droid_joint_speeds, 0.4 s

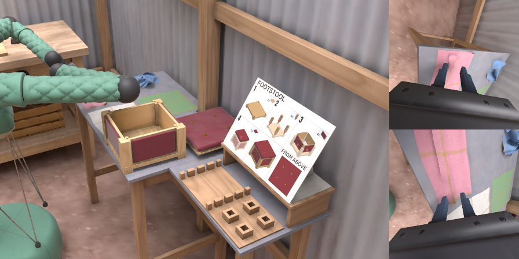R joints 86 22 -103 135 45 -97 25, 544 55 48, 57 -1 -82, 82 -1 57, 30. L joints 74 66 -93 145 -143 80 -7, 562 243 43, 57 0 -82, 82 -1 57, 30. Torso joints 593. Base. Camera 44 -1941 1103, 42 74 -53, 87 -49 1

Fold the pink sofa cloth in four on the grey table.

[0.00, 0.00, 0.00, 0.00, 0.00, 0.00, 0.00, 0.73, 0.00, 0.00, 0.00, 0.00, 0.01, 0.00, 0.00, 0.73, 0.000, 0.000, 0.000, 0.000]
